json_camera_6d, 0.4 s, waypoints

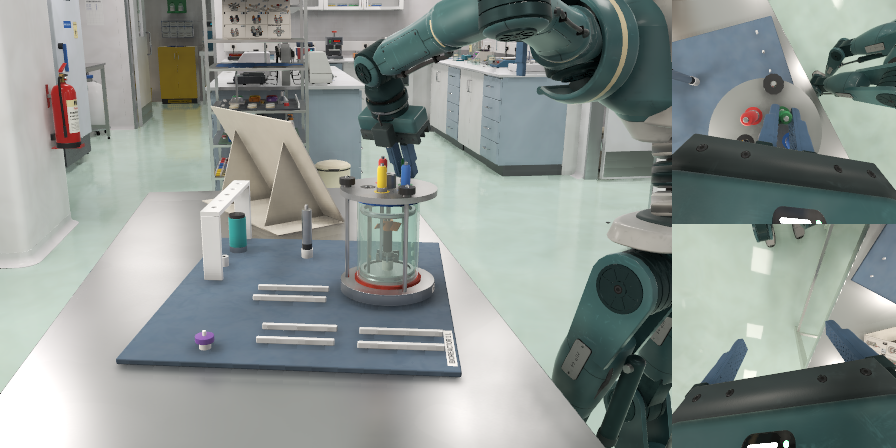R 464 -350 1584, 0 96 27, -86 14 -49, 110. L 123 -97 1233, 27 76 59, 81 15 -56, 15. Base. Camera 474, 0 -96 -27
{"right": {"position": [0.464, -0.350, 1.584], "rotation": [0.513, 0.232, -0.826, -0.858, 0.143, -0.493], "gripper": 0.110}, "left": {"position": [0.123, -0.097, 1.233], "rotation": [0.517, -0.634, 0.575, 0.812, 0.151, -0.564], "gripper": 0.015}, "base": [0.000, 0.000, 0.000]}

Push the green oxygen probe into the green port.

{"right": {"position": [0.464, -0.350, 1.584], "rotation": [0.513, 0.232, -0.826, -0.858, 0.143, -0.493], "gripper": 0.110}, "left": {"position": [0.123, -0.090, 1.234], "rotation": [0.518, -0.632, 0.577, 0.812, 0.151, -0.564], "gripper": 0.000}, "base": [0.000, 0.000, 0.000]}
